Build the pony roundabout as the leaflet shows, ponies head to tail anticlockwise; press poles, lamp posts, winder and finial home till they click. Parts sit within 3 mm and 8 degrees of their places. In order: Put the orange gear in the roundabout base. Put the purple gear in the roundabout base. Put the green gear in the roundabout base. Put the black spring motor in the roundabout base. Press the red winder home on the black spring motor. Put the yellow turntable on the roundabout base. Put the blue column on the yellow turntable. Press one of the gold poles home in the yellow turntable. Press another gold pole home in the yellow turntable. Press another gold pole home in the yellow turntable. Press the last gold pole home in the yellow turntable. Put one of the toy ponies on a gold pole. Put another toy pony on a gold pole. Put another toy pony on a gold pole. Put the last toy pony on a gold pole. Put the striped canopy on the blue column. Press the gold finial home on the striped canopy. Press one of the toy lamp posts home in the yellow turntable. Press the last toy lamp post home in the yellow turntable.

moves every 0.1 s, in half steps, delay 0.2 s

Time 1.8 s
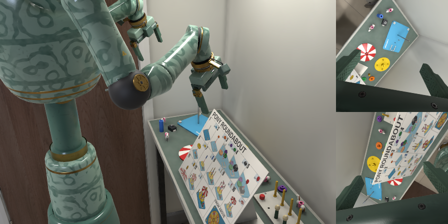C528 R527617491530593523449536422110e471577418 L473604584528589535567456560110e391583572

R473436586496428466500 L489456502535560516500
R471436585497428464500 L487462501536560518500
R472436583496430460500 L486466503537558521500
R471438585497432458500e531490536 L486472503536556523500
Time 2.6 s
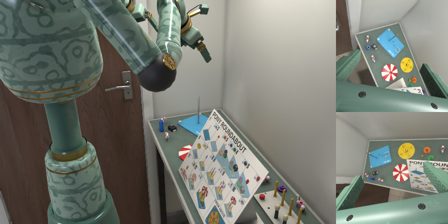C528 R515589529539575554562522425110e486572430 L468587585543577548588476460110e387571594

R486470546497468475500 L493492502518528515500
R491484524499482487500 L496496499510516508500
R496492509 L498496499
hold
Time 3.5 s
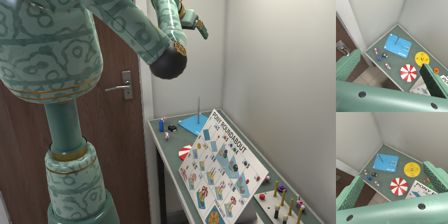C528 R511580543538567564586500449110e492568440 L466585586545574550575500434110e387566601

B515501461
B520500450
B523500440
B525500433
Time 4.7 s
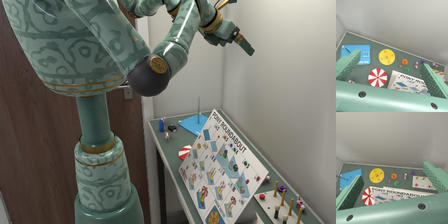C528 R546581498563567539553500415110e481568414 L526585556563574524536499407110e463566606

B506500485
hold
hold
hold
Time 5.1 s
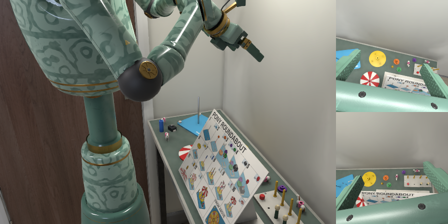C528 R550581487566567533545500411110e478568410 L535585547564574518528500404110e477566603

hold
hold
hold
R500504500e507498493 L500506500
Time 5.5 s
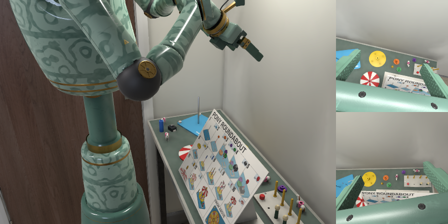C528 R549580487566567533545500411110e478568410 L535585547565574518528499404110e477566603

R498514500e513498485 L498516500e498518498
R498526500e515506483 L498526500e498530498
R500536500e515516485 L500534500e498540498
R500546498e511522485 L500544500e498546498
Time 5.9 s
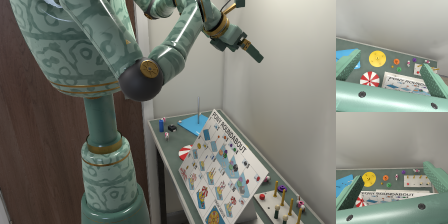C528 R549582487566567533545500411110e479568409 L535587547565574518528500404110e477568603

R500552500e508526488 L500552500e496544501
R500546500e506528491 L500546500e498542500
R500542500e507528493 L498542500e498542500
R498538500e507530494 L498538500e498542498
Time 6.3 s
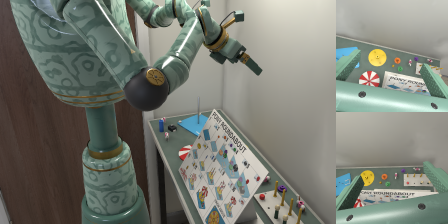C528 R549592487566567533545500411110e481572406 L535596547565574518528499404110e476577603

R500538500e507530494 L500538500e500542498
R498540500e505532495 L500540500e500542498
R500538500e505532495 L500538500e500542498
R500538500e505530495 L498538500e500542498
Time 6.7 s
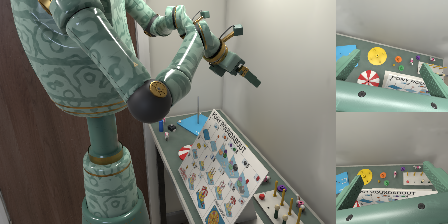C528 R549601487566567533545500411110e483579404 L535606547565574518528499404110e476586602

R498538500e505530495 L498538500e500542498
R498538498e505532495 L500538500e500542498
R500538500e505532497 L500540500e500542498
R500538500e505532497 L500540500e500542498
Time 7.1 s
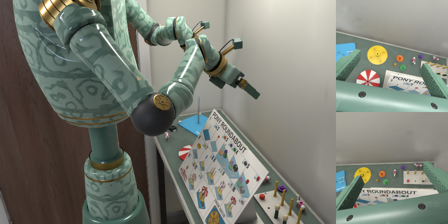C528 R549610487566567533545500411110e484586403 L535614547565574518528499404110e475595602

R500540500e505532497 L500540500e500542498
R498540500e505532497 L498538500e500542498
R500540500e507532496 L498538500e500542498
R500538500e507530496 L500538500e500544498
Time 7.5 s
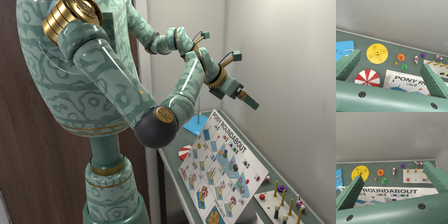C528 R549619487566567533545500411110e485593403 L535623547565574518528500404110e475605602

R500534500e509528494 L500536500e499546496
R498528500e511526496 L500528498e500548492
R498518500e509516496 L498518498e500536492
Re507502496 L498506500e497516496
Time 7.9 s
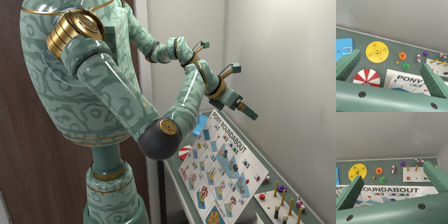C528 R549628487566567533545500411110e487600402 L535632547565574518528500404110e475615602

hold
hold
hold
hold
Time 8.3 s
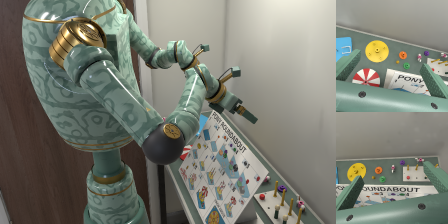C528 R549630487566567533545500411110e489602401 L535634547565574518527499404110e475619600

L493510493499502504500
L483522487498504511500
L467542476496508521500
L453562471493512528500
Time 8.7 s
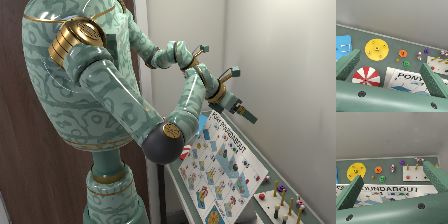C528 R549630487566567533545500411110e489602401 L534636546563576517527500404110e475620600

L445576479492516532500
L440584494494518532500
L440588514495520527500
L438588527497520523500
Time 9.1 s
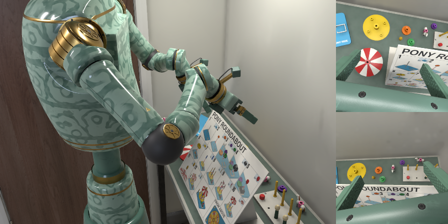C528 R549630487566567533545500411110e489602401 L523650541547588508517500401110e471621601

L431580534498520521500
L424570536498520521500
L415556535500520518500
L415540532501520514500
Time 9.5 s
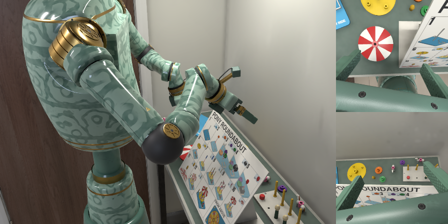C528 R549630487566567533545500411110e488602401 L509669548531595501501500400110e463618611

L435524521500514508500
L459512510501508506500
L482506504
hold
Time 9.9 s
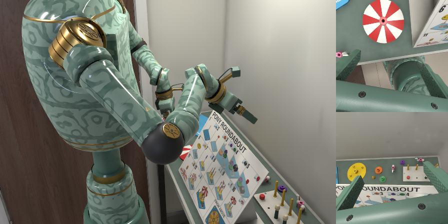C528 R549630487566567533545500411110e488602401 L493677554522598498488501401110e454612621

hold
L500498500
Le492502500
Le472514493
Le454526485
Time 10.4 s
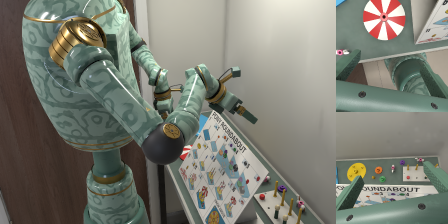C528 R549630487566567533545500411110e488602401 L492677554521598498488501401110e453612621

Le447532478
Le443534473
L500500500500500498500e440534465
Le439532459
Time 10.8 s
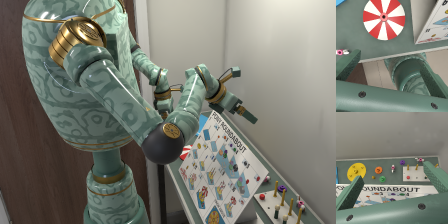C528 R549630487566567533545500411110e488602401 L492677554521598498488500401110e445617618

Le444530454
Le465520468
hold
hold
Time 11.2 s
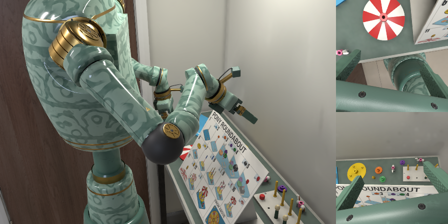C528 R549630487566567533545500411110e488602401 L492677554521598498488500401110e432624609

hold
hold
hold
B500500504
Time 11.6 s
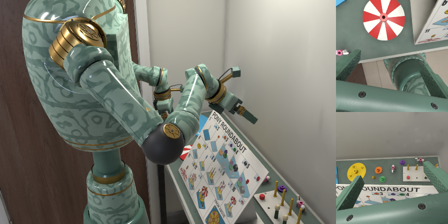C528 R549630487566567533545500411110e489602401 L492677554522598498488500401110e431625608

B500501511
B501502520
B501502527
B501503534
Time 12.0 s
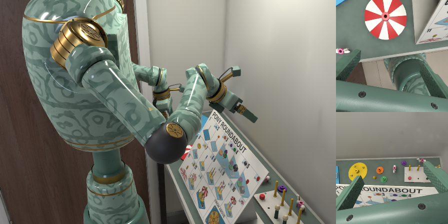C528 R550630490565567535547500412110e490602402 L491677555522598498490501400110e429625608

B501503540
B502504547
B502504553
B502505559
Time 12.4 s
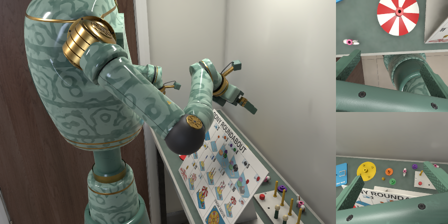C528 R551630505561567542556500417110e501602410 L486677563522598501502500400110e419625609

B502505564
B502506568
B502506572
B502506576
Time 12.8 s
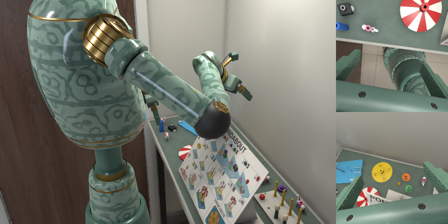C528 R550630529552567553571500429110e517602426 L475677574521598505520500402110e402625607

B502506578
B502507580
B502507581
B502507582
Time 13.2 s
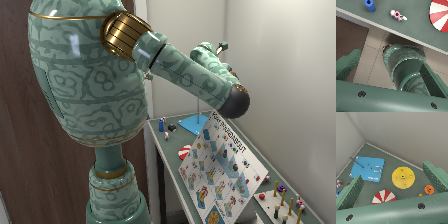C528 R541630559538567563585500448110e534602450 L458677585520598510542500409110e380625600

B502507582
B502506581
B502506580
B503506577
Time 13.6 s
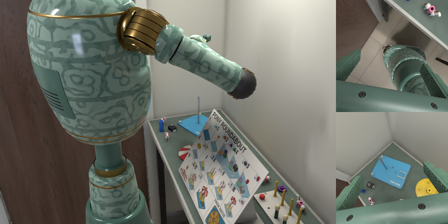C528 R525630588521567571596500471110e545602480 L437677592517598514564500423110e358625587

B503506574
B502506571
B501506567
B502505562
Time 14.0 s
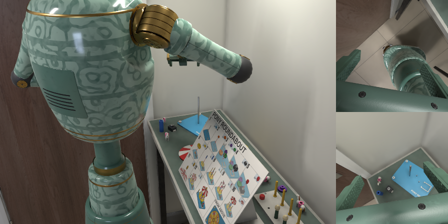C528 R504630610504567574600500494110e548602511 L418677594513598518580500440110e341625570

B502505556
B501504550
B501503544
B501503538
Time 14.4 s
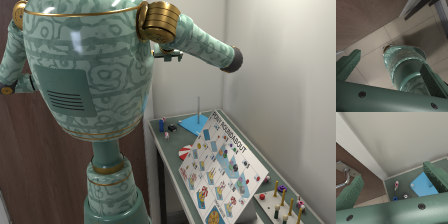C528 R484630623491567573599500513110e545602535 L402677592509598520590500456110e331625554

B501503531
B501502523
B501501516
B500501508
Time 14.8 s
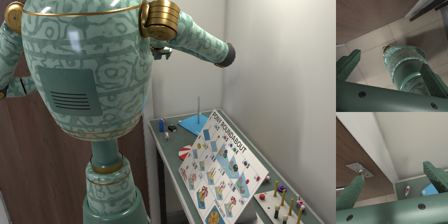C528 R471630630483567572597500523110e541602550 L393677589507598521594500466110e326625542

hold
hold
hold
hold
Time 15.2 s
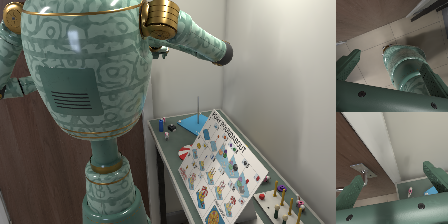C528 R468630631481567572597500526110e540602554 L391677589507598521595500468110e325625540

R506496498495502498500
R515488494489508496500
R526478489481516495500
R535472485472522495500
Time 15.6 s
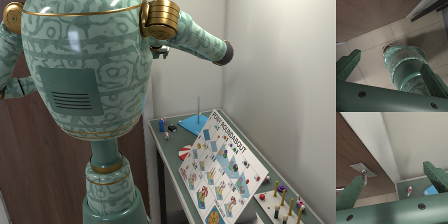C528 R469629630483569570597500524110e540601554 L391677589507598521595500468110e325625540

R540468483468528496500
R540466481466534497491
R534470479469538498500
R527474477472542501493
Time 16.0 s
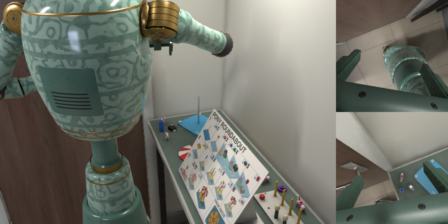C528 R477623627496583556600500506105e540595559 L391677589507598521595500468110e325625540

R521478478477546503500
R518480477482548503493
R516486476485548504500
R515492474489550505494
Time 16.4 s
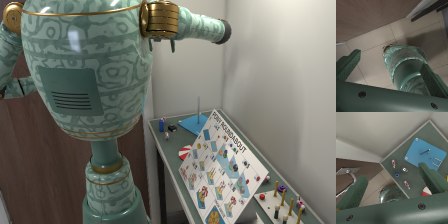C528 R482618622510592538596500474087e539585566 L391677589507598521595500468110e325625540

R516498471493550503500
R518504471496550502494
R521512469500550500500
R525520467501550497494
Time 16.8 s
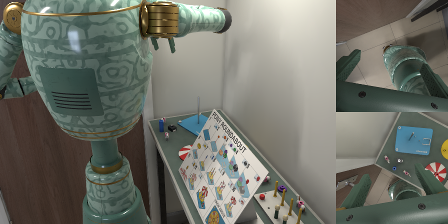C528 R486617616519595526580500440075e540575569 L391677589507598521595500468110e325625540

R531528465504548494500
R535536461506546489494
R541544458507546486500
R545550457508544483495e501504497
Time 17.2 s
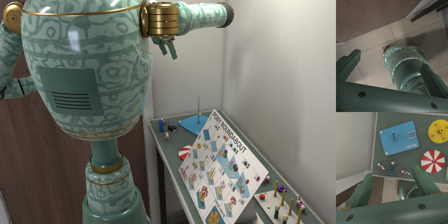C528 R492622609531593519552500415063e541570569 L391677589507598521595500468110e325625540

R547554453507542480500e501512497
R550558450505540481495
R552560449502538480500
R555562450502538480495
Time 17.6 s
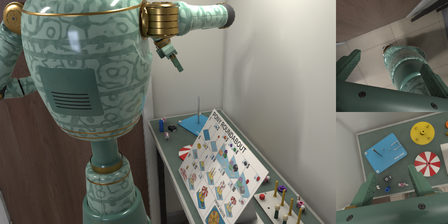C528 R504636598550586509518500402053e542571568 L391677589507598521595500468110e325625540

R557564449500538480500
R557566445498536481496
R558566442497534482500
R558566442497534484495
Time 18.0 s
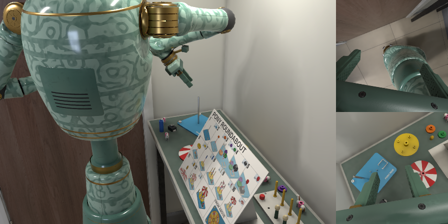C528 R515648588562578495493500400044e542574567 L391677589507598521595500468110e325625540

R560568442498534486500
R562568441498534490500e518544460
R564568442497534493500e520542455
R563568440497534493500e518538455
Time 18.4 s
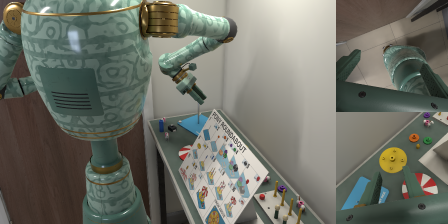C528 R528664575567570476467500406039e544582563 L391677589507598521595500468110e325625540

R563568440498532494500
R562568441498532496497
R563566440499532498500
R563566440500532500500
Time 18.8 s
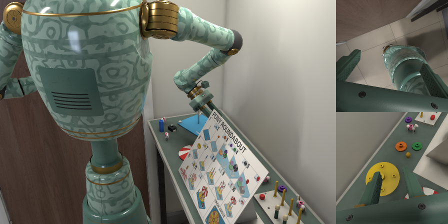C528 R542679561562566458444500417039e547591553 L391677589507598521595500468110e325625540

R564568442500532500500
R562568443500530500500
R561564443501528502500
R557558449503528501500
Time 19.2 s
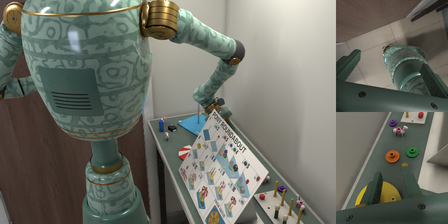C528 R556694548550565442425500434036e548598545 L391677589507598521595500468110e325625540

R541542463503520501500
R524524479502510499500
R509510492502504499500
hold
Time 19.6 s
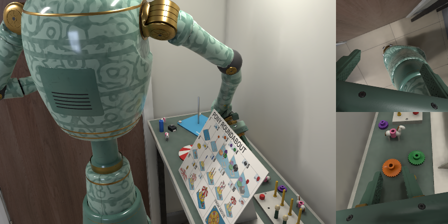C528 R567706538539565435414499448036e546605540 L391677589507598521595500468110e325625540

hold
R505506496
R509512490500500500494
R512522482
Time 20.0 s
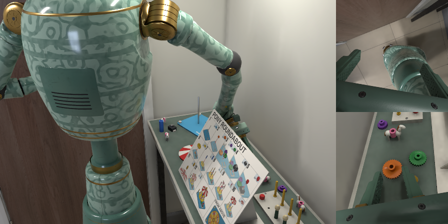C528 R567707538538566435414500449036e545606540 L391677589507598521595500468110e325625540

R518530475501500502490
R517528473
R514522477
R509514485
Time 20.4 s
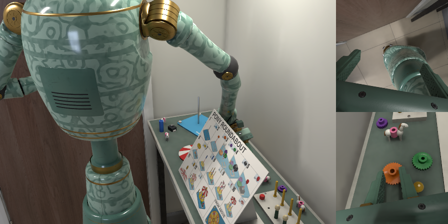C528 R571712533537566435414499449026e542610539 L391677589507598521595500468110e325625540

R503508492
hold
hold
R500500500500500500482
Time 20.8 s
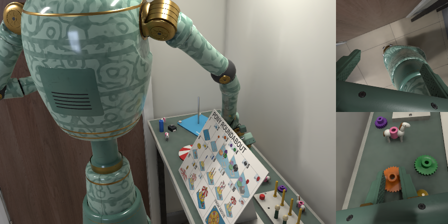C528 R572715530537566435414499449026e540613537 L391677589507598521595500468110e325625540

hold
hold
hold
hold
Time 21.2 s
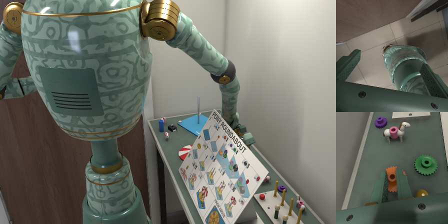C528 R572715530537566435414499449015e540613537 L391677589507598521595500468110e325625540

hold
R502492499
R500484500
R498466505500498500500
R494450516499492498500
R482450538500482500500
